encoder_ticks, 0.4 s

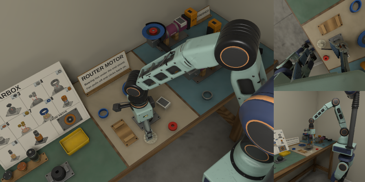R joints -17 18 15 118 -7 45 -40, 385 204 128, 1 -1 -100, 97 -24 1, 88. Torso joints 429. Base. Camera -111 485 1118, 53 -30 -80, -59 -80 -10
1851,2251,2216,3394,1966,2555,1596,88,429,0,0,2048

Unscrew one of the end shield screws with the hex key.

1927,2227,2173,3427,1997,2543,1584,88,429,0,0,2048
